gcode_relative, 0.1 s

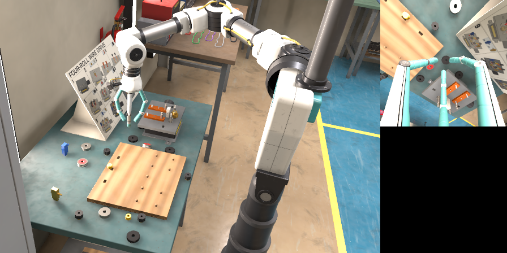R 545 -194 109, 1 -2 -100, 35 -94 2, 35, tips 0 -24 199, 20 12 199, -21 12 199. Camera 85 879 918, 17 -80 -57, -95 -29 12

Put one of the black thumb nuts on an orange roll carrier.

G91 G1 X7.9 Y17.3 Z-9.5 A0.3 B0.2 C2.9 S35.5
